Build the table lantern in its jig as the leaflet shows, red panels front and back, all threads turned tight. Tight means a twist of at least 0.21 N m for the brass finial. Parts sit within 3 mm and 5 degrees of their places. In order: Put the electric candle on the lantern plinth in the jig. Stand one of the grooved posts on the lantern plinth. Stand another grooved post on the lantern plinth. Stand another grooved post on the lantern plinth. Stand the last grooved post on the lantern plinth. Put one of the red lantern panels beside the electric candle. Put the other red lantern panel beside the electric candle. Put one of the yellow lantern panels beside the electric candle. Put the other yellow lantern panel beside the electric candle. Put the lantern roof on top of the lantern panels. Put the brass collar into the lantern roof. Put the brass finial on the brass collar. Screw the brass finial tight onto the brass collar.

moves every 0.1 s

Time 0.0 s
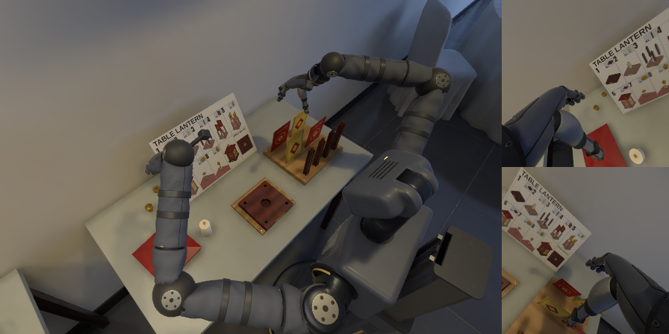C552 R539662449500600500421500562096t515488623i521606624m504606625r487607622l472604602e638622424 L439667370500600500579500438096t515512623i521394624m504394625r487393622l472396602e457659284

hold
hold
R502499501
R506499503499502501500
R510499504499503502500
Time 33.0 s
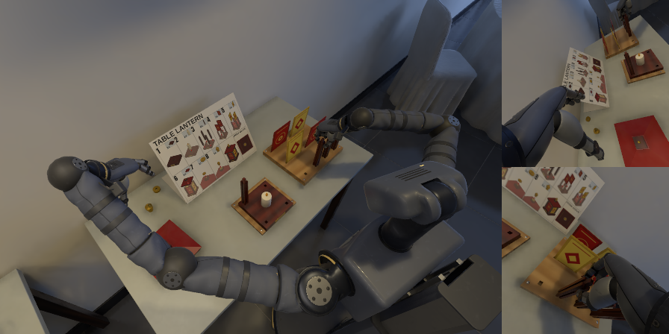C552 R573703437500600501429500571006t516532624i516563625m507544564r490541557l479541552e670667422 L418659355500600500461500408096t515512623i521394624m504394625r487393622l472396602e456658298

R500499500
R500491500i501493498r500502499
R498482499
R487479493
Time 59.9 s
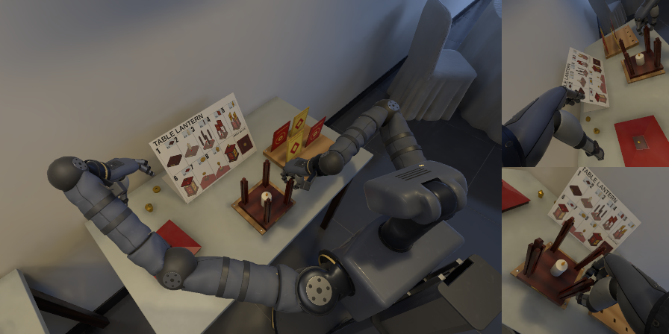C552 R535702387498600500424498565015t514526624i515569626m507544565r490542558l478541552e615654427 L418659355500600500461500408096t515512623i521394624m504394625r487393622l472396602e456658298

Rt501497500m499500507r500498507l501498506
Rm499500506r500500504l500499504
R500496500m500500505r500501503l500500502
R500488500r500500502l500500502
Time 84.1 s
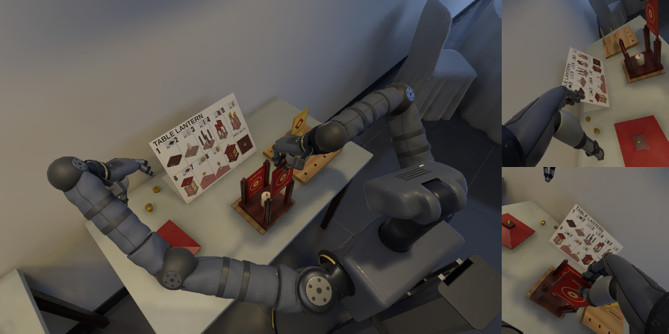C552 R523661375497600501424497565000t515538624i521554625m504553625r487552621l472552609e606625409 L418659355500600500461500408096t515512623i521394624m504394625r487393622l472396602e456658298

hold
hold
R500500500501500501500
R500501500
R500502500501501501500
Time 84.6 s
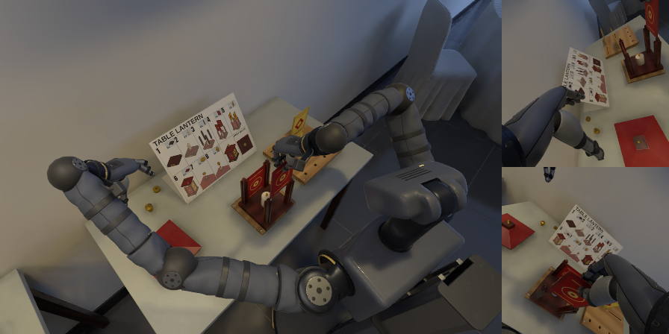C552 R523662375496600501424496565000t515538624i521554625m504553625r487552621l472552609e606625409 L418659355500600500461500408096t515512623i521394624m504394625r487393622l472396602e456658298

R500503500
R500504500
R500504500
R500504500
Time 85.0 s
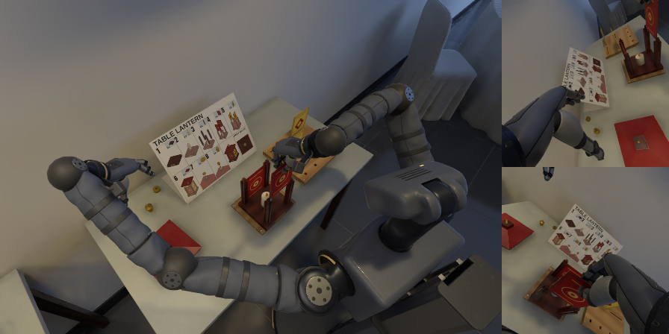C552 R523663375495600502425495566000t515538624i521554625m504553625r487552621l472552609e606626410 L418659355500600500461500408096t515512623i521394624m504394625r487393622l472396602e456658298

R501504500
R501503500
R500501500
hold
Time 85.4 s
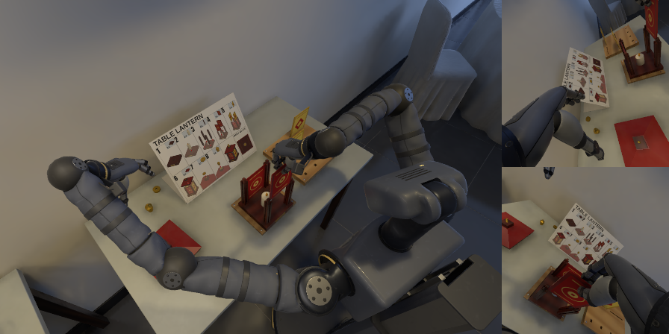C552 R523665375495600502425495566000t515538624i521554625m504553625r487552621l472552609e606626410 L418659355500600500461500408096t515512623i521394624m504394625r487393622l472396602e456658298

hold
hold
R501506500
R501513500501499500500i499493497m500499500r501498499
R500517500
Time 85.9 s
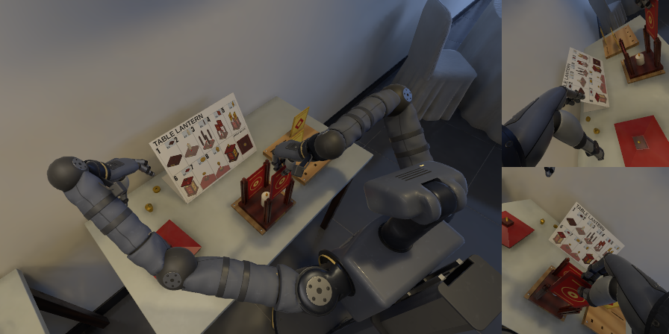C552 R523667375495600503425495566000t515538624i521553625m504553625r488552621l472552609e606627411 L418659355500600500461500408096t515512623i521394624m504394625r487393622l472396602e456658298

R500518500e498504502
R500521500e498505503
R501525500e496508504
R500527500e495510505
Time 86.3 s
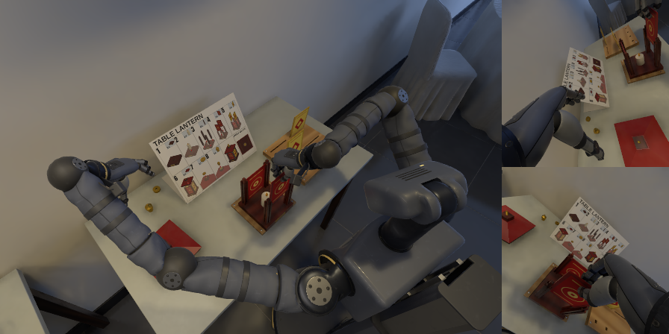C552 R523675375496600503425495565000t515538624i521553625m504553625r488552621l472552609e604630412 L418659355500600500461500408096t515512623i521394624m504394625r487393622l472396602e456658298

R500528500e494510504
R500529500
R501529499
R501529500i499495498r500499499
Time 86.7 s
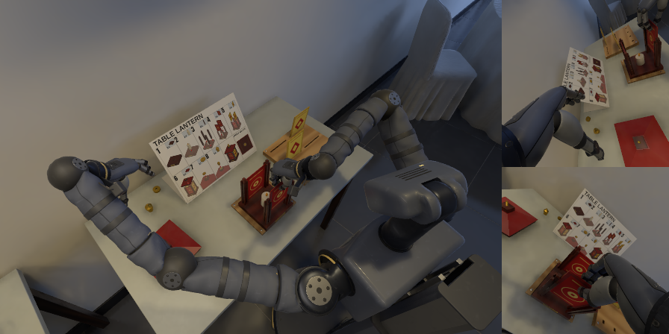C552 R523688375495600503424495565000t515538624i521553625m504553625r488552621l472552609e602635414 L418659355500600500461500408096t515512623i521394624m504394625r487393622l472396602e456658298

R500528500
R500522500
R500516499
R500510499
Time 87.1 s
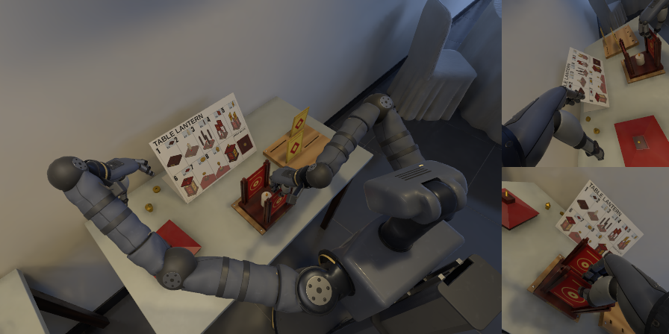C552 R523700375495600503424495565000t515538624i520553625m504553625r488552620l472552609e599640416 L418659355500600500461500408096t515512623i521394624m504394625r487393622l472396602e456658298

R501508500r500500501
R501507501
R500506501
R500503500r500498499
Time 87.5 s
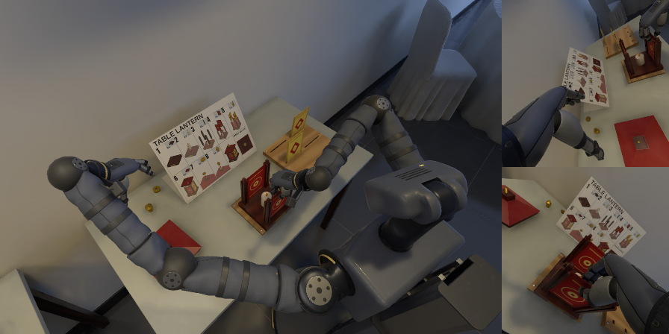C552 R523703375495600503424495565000t514538624i520553625m504553625r488552621l472552609e598642416 L418659355500600500461500408096t515512623i521394624m504394625r487393622l472396602e456658298

hold
hold
R501500500t500504499i500497499r500499500
R500501500t500501500i500499500m500500501r500501500
Rt500499500i500502500m500502500r500502500l500502500
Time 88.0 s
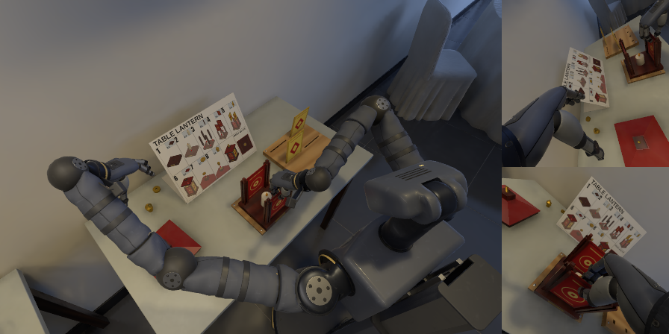C552 R523703375495600503424495565001t514537624i520554625m504553625r488552621l472552609e598642416 L418659355500600500461500408096t515512623i521394624m504394625r487393622l472396602e456658298

R500501500500500499500t500497500i500503500m500503500r500503500l500503500
Rt500496500i500504500m500504500r500504500l500505500
Rt500493500i500508500m500509500r500511500l499510500
Rr500509500l498511500
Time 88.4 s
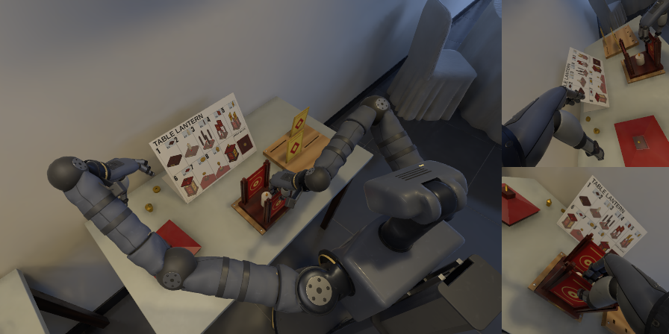C552 R523704375496600503424495565011t514533624i520559625m504559625r488558621l472558609e598642416 L418659355500600500461500408096t515512623i521394624m504394625r487393622l472396602e456658298

R501499500t501497500i501505500r500507501l500508500
Rt501499500l501504500e501496498
Rr500501500l501502500
R500495500
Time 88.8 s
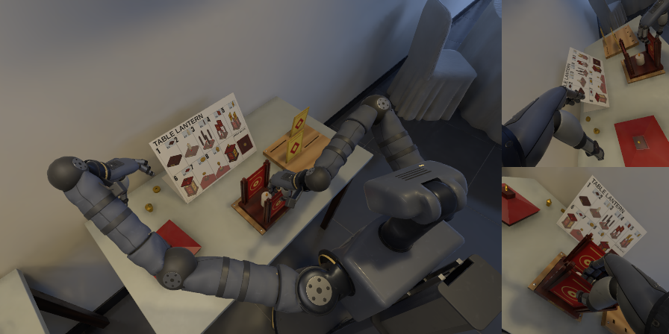C552 R523703375496600503424495565019t515530624i521564625m504564625r488565622l473566609e598641416 L418659355500600500461500408096t515512623i521394624m504394625r487393622l472396602e456658298

R500486499
R501477499
R502472499
R502474508t500497500i500502500m500502500r500502500l500502500
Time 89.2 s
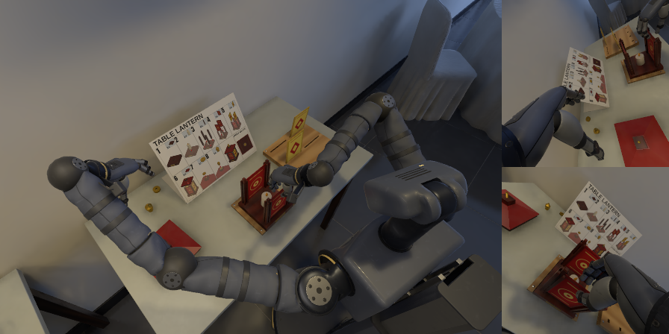C552 R524695375496600503424495565019t515530624i521564625m504564625r488565621l472567609e601637415 L418659355500600500461500408096t515512623i521394624m504394625r487393622l472396602e456658298

R502482524
R503491540499501499500t500498500m500502500
R503501549498502498500e528510515
R505506552498502498500
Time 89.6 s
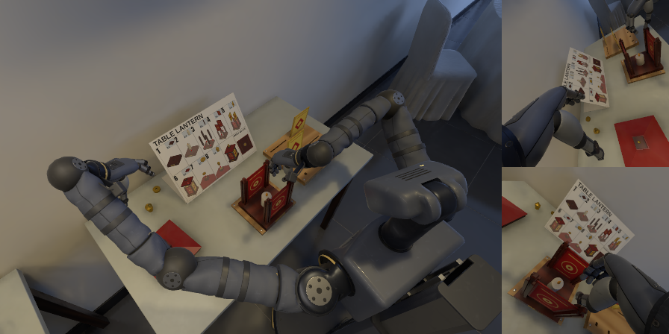C552 R525690390498600501425497566024t515527624i521566625m504566625r488567621l473569609e611639420 L418659355500600500461500408096t515512623i521394624m504394625r487393622l472396602e456658298

R507507551499502499500
R509507551
R512508550500501499500
R516508550499501499500
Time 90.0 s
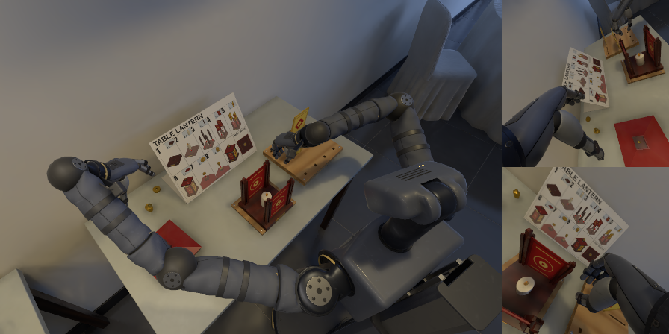C552 R529693412500600500427500568024t515527624i521566625m504566625r488567621l473569609e623646426 L418659355500600500461500408096t515512623i521394624m504394625r487393622l472396602e456658298

R518507549499502499500e529512507
R520507548499502498500e527508504
R521507547499502498500
R522507546499502499500
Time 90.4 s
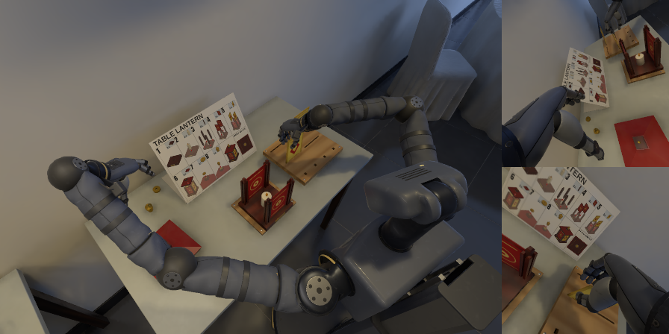C552 R537697433502600498428503570024t515527624i521566625m504566625r488567621l473569609e635651428 L418659355500600500461500408096t515512623i521394624m504394625r487393622l472396602e456658298

R522507543499502499500
R519505535499501499500
R513503523
R506502512
